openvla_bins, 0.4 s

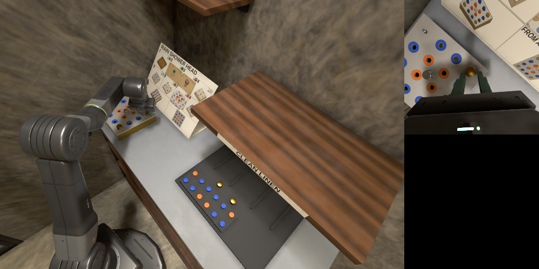R -274 -105 974, -8 34 94, 99 9 6, 28. Base. Camera 803, 10 -60 -79

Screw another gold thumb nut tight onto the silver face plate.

123 115 137 128 128 128 63 128 128 128
